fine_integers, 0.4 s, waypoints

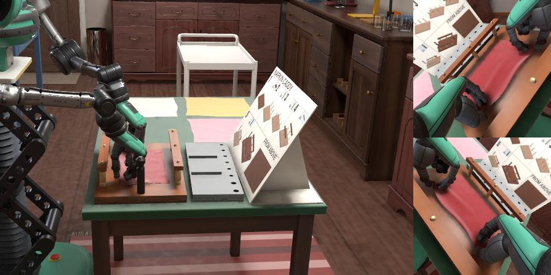R 346 -321 805, -23 2 -97, 92 34 -21, 12, tips 13 28 125, 21 56 125, 4 56 125, -10 38 59, -21 37 55. L 349 -126 802, -24 -2 -97, -92 34 21, 12, tips 11 -29 124, 21 -55 125, 4 -55 125, -10 -38 58, -21 -37 55. Base. Camera 385 -1682 1406, 12 93 -34, 99 -12 3
34625,-32144,80459,-16940,-23972,1802,1231,1266,2823,12450,2071,5556,12494,402,5552,12534,-979,3782,5879,-2120,3738,5475,34857,-12639,80235,16852,-23961,-1759,1153,1123,-2864,12364,2119,-5501,12512,423,-5532,12499,-1016,-3812,5822,-2130,-3731,5475,0,0,0

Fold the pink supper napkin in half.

35309,-31316,92112,-17555,-24443,1058,1233,1257,2808,12452,2069,5565,12495,402,5571,12543,-991,3787,5888,-2057,3716,5506,35526,-11706,91949,17227,-24614,-1017,1142,1114,-2852,12365,2123,-5521,12519,424,-5555,12511,-1029,-3765,5882,-2043,-3712,5502,-2,1,0
